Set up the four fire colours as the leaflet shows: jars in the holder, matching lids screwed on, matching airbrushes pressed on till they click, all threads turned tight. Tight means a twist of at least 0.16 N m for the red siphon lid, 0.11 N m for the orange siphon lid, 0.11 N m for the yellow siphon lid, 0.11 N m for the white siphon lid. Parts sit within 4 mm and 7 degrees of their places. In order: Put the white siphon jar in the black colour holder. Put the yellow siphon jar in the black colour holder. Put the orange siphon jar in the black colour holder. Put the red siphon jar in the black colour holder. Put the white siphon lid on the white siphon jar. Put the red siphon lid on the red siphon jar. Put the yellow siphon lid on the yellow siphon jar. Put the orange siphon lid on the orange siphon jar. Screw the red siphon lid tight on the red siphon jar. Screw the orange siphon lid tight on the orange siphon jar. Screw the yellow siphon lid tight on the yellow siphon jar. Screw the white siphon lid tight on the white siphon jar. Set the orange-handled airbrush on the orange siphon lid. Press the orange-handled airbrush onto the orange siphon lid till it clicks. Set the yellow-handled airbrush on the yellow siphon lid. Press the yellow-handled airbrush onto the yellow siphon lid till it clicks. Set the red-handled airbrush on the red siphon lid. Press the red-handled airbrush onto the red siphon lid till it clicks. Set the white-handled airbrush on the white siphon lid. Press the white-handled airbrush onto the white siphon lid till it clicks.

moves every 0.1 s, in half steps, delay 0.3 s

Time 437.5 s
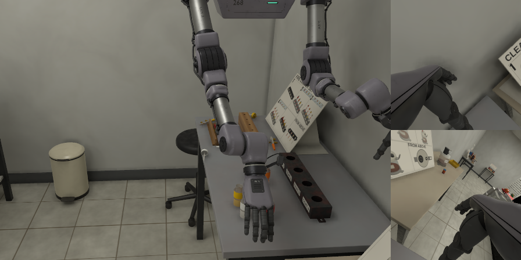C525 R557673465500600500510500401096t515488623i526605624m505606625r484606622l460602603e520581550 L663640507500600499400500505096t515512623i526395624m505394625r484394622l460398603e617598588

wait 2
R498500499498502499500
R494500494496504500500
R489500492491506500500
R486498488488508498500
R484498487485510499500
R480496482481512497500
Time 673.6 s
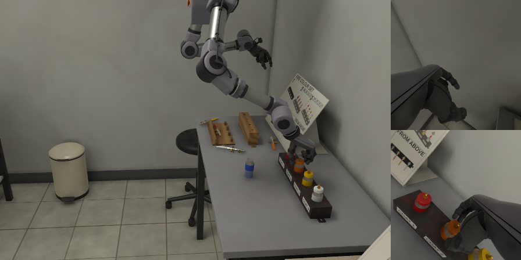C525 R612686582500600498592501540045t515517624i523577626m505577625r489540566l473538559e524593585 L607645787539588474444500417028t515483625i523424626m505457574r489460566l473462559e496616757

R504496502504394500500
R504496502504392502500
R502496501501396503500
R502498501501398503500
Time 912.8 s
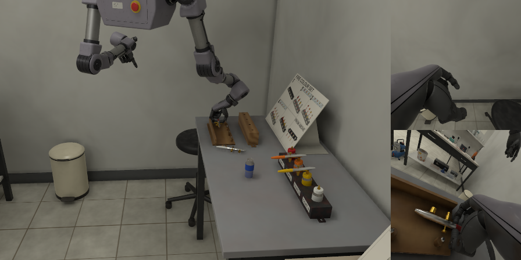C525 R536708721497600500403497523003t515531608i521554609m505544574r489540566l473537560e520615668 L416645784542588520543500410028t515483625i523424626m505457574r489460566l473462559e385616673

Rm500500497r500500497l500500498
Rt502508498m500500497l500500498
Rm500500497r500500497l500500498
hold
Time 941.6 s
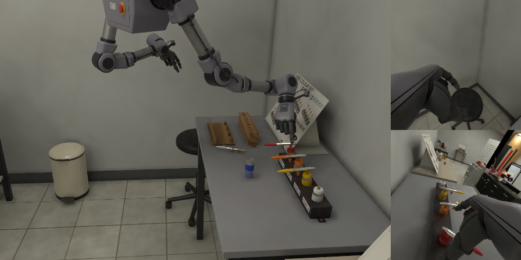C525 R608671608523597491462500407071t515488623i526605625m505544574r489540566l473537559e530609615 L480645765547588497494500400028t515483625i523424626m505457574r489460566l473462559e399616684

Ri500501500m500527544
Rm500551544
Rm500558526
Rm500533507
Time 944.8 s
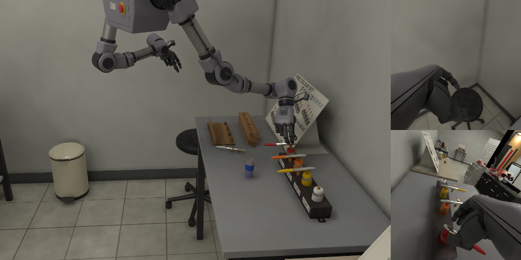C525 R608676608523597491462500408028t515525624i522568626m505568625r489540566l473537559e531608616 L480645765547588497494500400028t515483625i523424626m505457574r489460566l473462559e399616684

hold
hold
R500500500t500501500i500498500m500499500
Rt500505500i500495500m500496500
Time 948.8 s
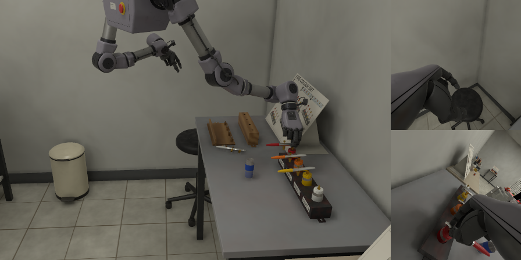C525 R611679607500600500512500401006t515536624i521557626m505557625r488543556l472540551e531608613 L480645765547588497494500400028t515483625i523424626m505457574r489460566l473462559e399616684

hold
R490508501
R490500501501500498500
R487498500501500494500
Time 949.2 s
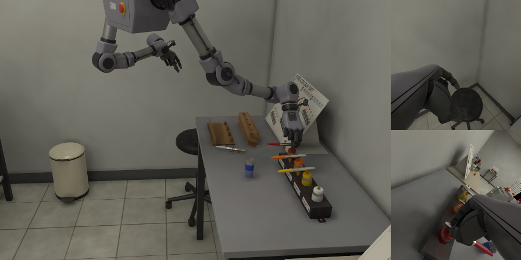C525 R611680606500600500512500401006t515536624i521557626m505557624r488543556l472540551e531608613 L480645765547588497494500400028t515483625i523424626m505457574r489460566l473462559e399616684

R487498500501500489500t504532485i498481492
R489498499
hold
hold
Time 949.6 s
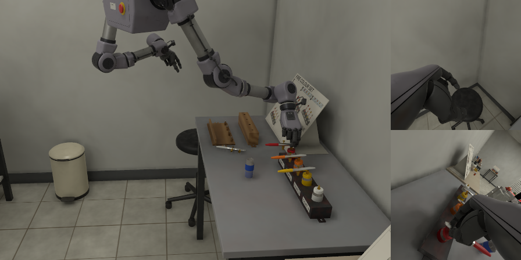C525 R609679607504600500512500401006t515536624i521557626m505557625r488543556l472540551e527611610 L480645765547588497494500400028t515483625i523424626m505457574r489460566l473462559e399616684

hold
hold
hold
hold
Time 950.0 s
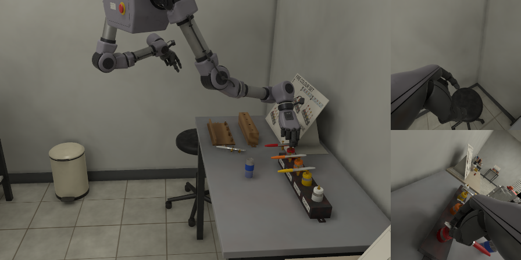C525 R609679607505600501513500401006t515536624i521557626m505557625r488543556l472540551e526611610 L480645765547588497494500400028t515483625i523424626m505457574r489460566l473462559e399616684

hold
hold
hold
hold
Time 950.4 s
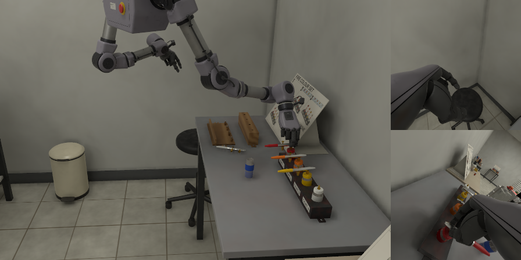C525 R609679607505600501513500401006t515536624i521557626m505557625r488543556l472540551e526611610 L480645765547588497494500400028t515483625i523424626m505457574r489460566l473462559e399616684

hold
hold
hold
hold
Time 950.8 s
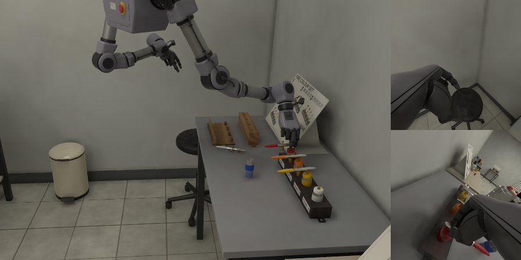C525 R609679607505600501513500401006t515536624i521557626m505557625r488543556l472540551e526611610 L480645765547588497494500400028t515483625i523424626m505457574r489460566l473462559e399616684

hold
hold
hold
hold
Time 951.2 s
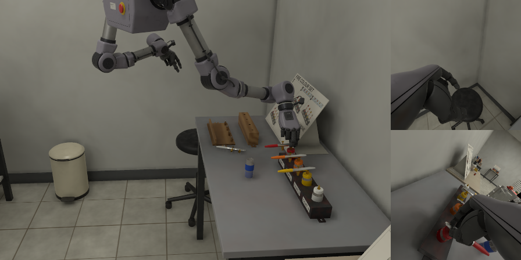C525 R609679607505600501513500401006t515536624i521557626m505557625r488543556l472540551e526611610 L480645765547588497494500400028t515483625i523424626m505457574r489460566l473462559e399616684

hold
hold
hold
hold
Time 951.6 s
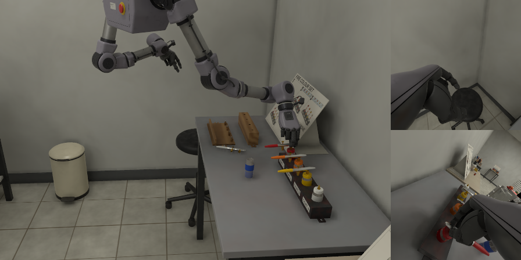C525 R609679607505600501513500401006t515536624i521557626m505557625r488543556l472540551e526611610 L480645765547588497494500400028t515483625i523424626m505457574r489460566l473462559e399616684

Rt504530486i498481492
Rt502515495i499491497m500493497
Rt500499500i500501500m500500501
Rm500501500
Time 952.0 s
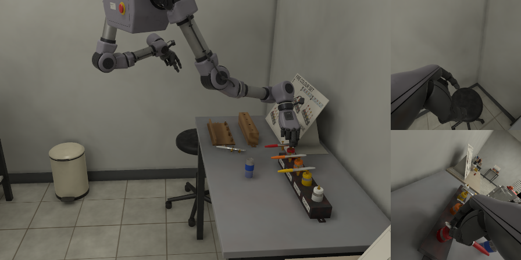C525 R609679607505600501513500401006t515536624i521557626m505557625r488543556l472540551e526611610 L480645765547588497494500400028t515483625i523424626m505457574r489460566l473462559e399616684

Ri500501500
Rt500500499m500501499
Rt500499500i500501500m500501500
Rt500496500i501506500m500505500r500500501l500500501
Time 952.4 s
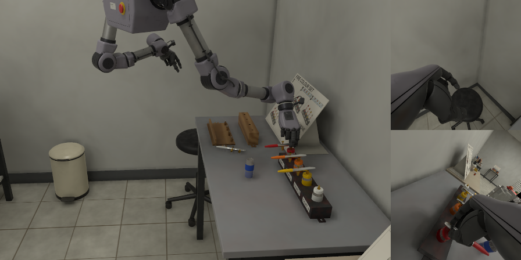C525 R609679607505600501512500401010t515534624i521559626m505559625r488543556l472540551e526611610 L480645765547588497494500400028t515483625i523424626m505457574r489460566l473462559e399616684

Rt500492500i501510499m500509500r500499505l500499504
Rt500493500i501508499l501498506
Rt500496500i500504499m500504500r500499505l501498506
Rr500499505l500499504
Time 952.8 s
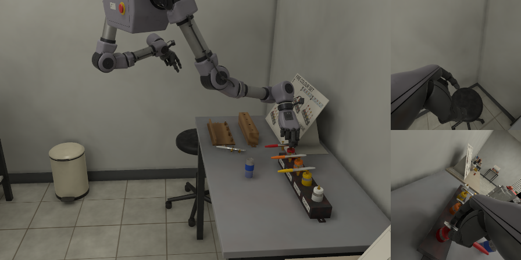C525 R609679606505600500512500401019t515530624i522564626m505563625r488543557l472540552e526611610 L480645765547588497494500400028t515483625i523424626m505457574r489460566l473462559e399616684

Rl500500503
Rr500499504l500500502
Rr500499502
hold
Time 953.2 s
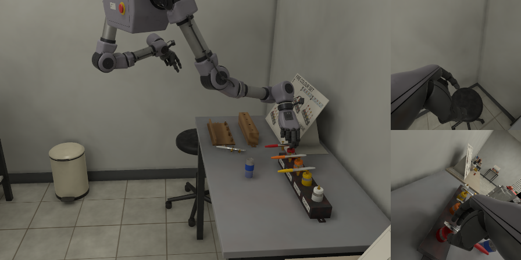C525 R609679607505600500512500401027t515526624i522568625m505568625r489541564l473538558e526611610 L480645765547588497494500400028t515483625i523424626m505457574r489460566l473462559e399616684

hold
hold
hold
hold
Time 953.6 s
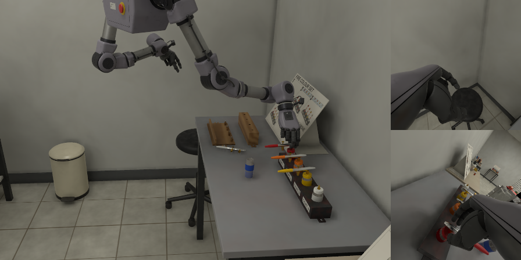C525 R609679607505600500512500401027t515526624i522568625m505568625r489540566l473538559e526611610 L480645765547588497494500400028t515483625i523424626m505457574r489460566l473462559e399616684

hold
hold
hold
hold
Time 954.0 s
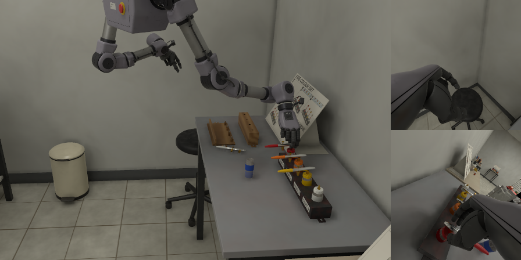C525 R609679607505600500512500401027t515526624i522568625m505568625r489540566l473538559e526611610 L480645765547588497494500400028t515483625i523424626m505457574r489460566l473462559e399616684

hold
hold
hold
hold
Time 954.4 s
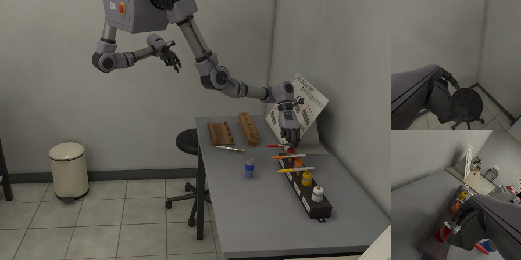C525 R609679607505600500512500401027t515526624i522568625m505568625r489540566l473538559e526611610 L480645765547588497494500400028t515483625i523424626m505457574r489460566l473462559e399616684

hold
hold
hold
hold
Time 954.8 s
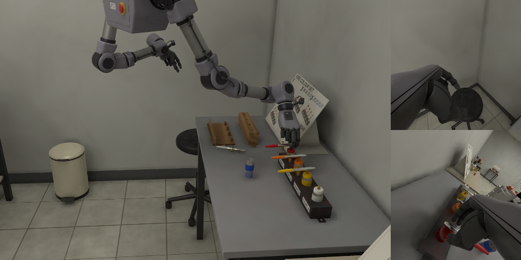C525 R609679607505600500512500401027t515526624i522568625m505568625r489540566l473538559e526611610 L480645765547588497494500400028t515483625i523424626m505457574r489460566l473462559e399616684

hold
hold
hold
hold
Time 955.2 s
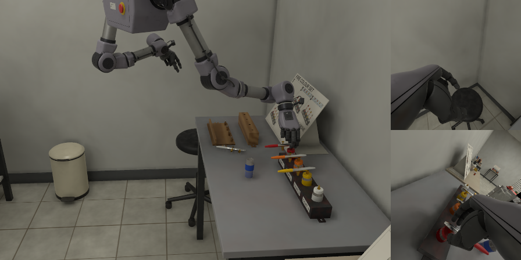C525 R609679607505600500512500401027t515526624i522568625m505568625r489540566l473538559e526611610 L480645765547588497494500400028t515483625i523424626m505457574r489460566l473462559e399616684

hold
hold
hold
hold
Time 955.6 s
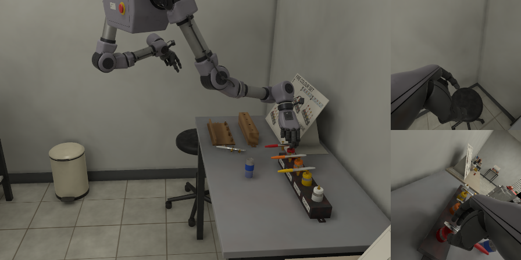C525 R609679607505600500512500401027t515526624i522568625m505568625r489540566l473538559e526611610 L480645765547588497494500400028t515483625i523424626m505457574r489460566l473462559e399616684

hold
hold
hold
hold
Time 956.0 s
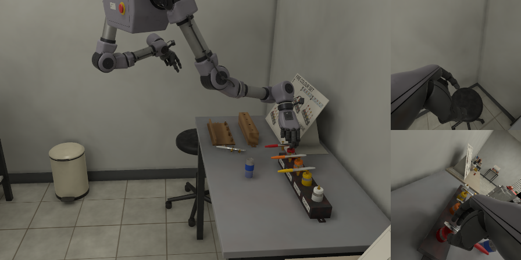C525 R609679607505600500512500401027t515526624i522568625m505568625r489540566l473538559e526611610 L480645765547588497494500400028t515483625i523424626m505457574r489460566l473462559e399616684

hold
hold
hold
hold
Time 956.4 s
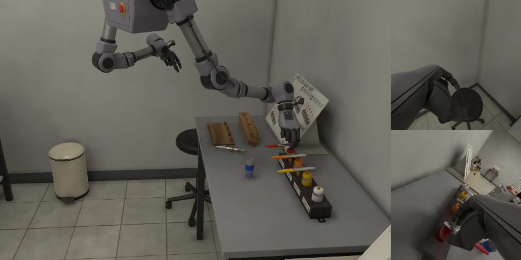C525 R609679607505600500512500401027t515526624i522568625m505568625r489540566l473538559e526611610 L480645765547588497494500400028t515483625i523424626m505457574r489460566l473462559e399616684

hold
hold
hold
hold
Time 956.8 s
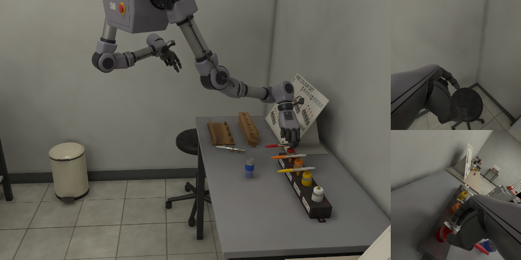C525 R609679607505600500512500401027t515526624i522568625m505568625r489540566l473538559e526611610 L480645765547588497494500400028t515483625i523424626m505457574r489460566l473462559e399616684

hold
hold
hold
hold
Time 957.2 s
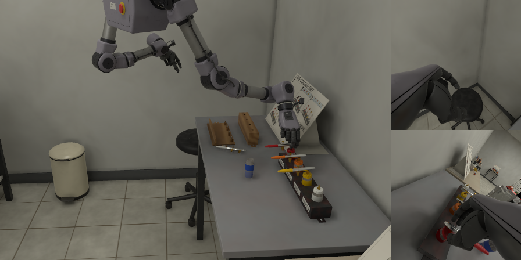C525 R609679607505600500512500401027t515526624i522568625m505568625r489540566l473538559e526611610 L480645765547588497494500400028t515483625i523424626m505457574r489460566l473462559e399616684

hold
hold
hold
hold
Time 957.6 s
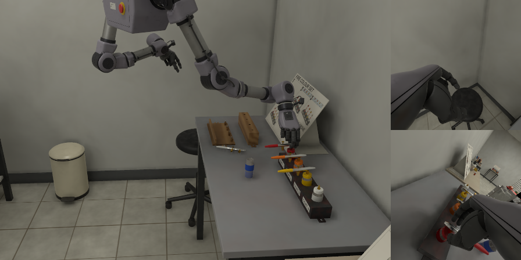C525 R609679607505600500512500401027t515526624i522568625m505568625r489540566l473538559e526611610 L480645765547588497494500400028t515483625i523424626m505457574r489460566l473462559e399616684

hold
hold
hold
hold
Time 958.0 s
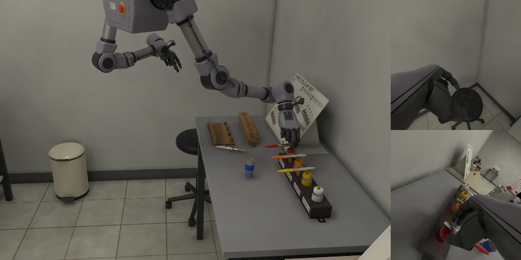C525 R609679607505600500512500401027t515526624i522568625m505568625r489540566l473538559e526611610 L480645765547588497494500400028t515483625i523424626m505457574r489460566l473462559e399616684

hold
hold
hold
hold
